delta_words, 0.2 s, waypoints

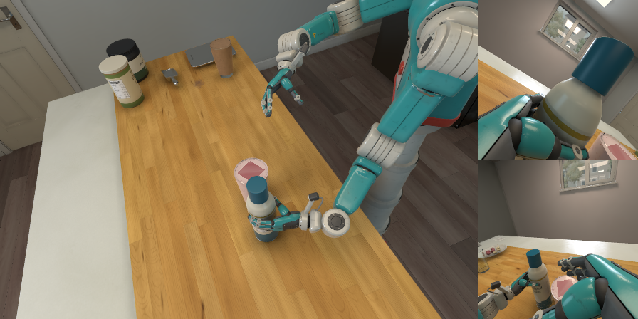R 45 438 499, 26 52 -81, -95 0 -30, 63, tips 10 -8 81, 14 69 82, 3 70 83, -8 70 80, -19 69 68. L -23 591 339, -67 1 74, 74 0 67, 59, tips 11 -3 83, 13 -72 78, 2 -71 82, -9 -71 80, -19 -70 66. Camera 769, -10 77 63, 99 13 0

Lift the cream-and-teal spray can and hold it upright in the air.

R right 0 L left 1 up 19 close 15t501454485i500517503m501522500r501510502l501500499
